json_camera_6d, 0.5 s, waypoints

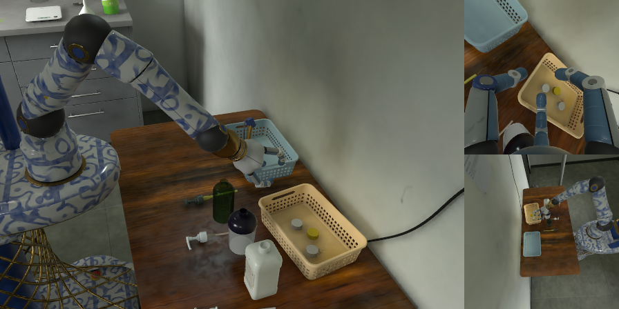R 105 38 1116, 60 32 73, 61 40 -68, 49, tips 0 -34 146, 27 16 147, -28 16 147. Camera 864, 3 -81 -59
{"arm": {"position": [0.105, 0.038, 1.116], "rotation": [0.508, -0.860, -0.045, 0.615, 0.399, -0.680], "gripper": 0.049, "thumb": [0.000, -0.034, 0.146], "index": [0.027, 0.016, 0.147], "middle": [-0.028, 0.016, 0.147]}}

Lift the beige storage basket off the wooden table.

{"arm": {"position": [0.132, 0.078, 1.146], "rotation": [0.696, -0.718, 0.009, 0.461, 0.437, -0.773], "gripper": 0.050, "thumb": [0.000, -0.033, 0.146], "index": [0.028, 0.017, 0.147], "middle": [-0.029, 0.016, 0.147]}}
